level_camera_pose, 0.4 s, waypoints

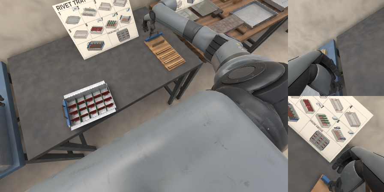R 28 552 707, -2 100 1, -62 -3 78, 29, tips 16 24 123, 26 70 124, 6 69 124, -13 40 67. L -632 507 205, 0 100 0, 73 0 -69, 12, tips 16 -32 123, 25 -61 125, 6 -61 125, -13 -40 67. Base. Camera 1457, 0 91 42, 100 0 0
R507638427498600501438497578029t500500500i500500500m500500500r500500500 L342627301500600500573500431012t500500500i500500500m500500500r500500500 B500500500

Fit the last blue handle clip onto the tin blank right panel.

R514639435498600501444498583029 Lr500500499
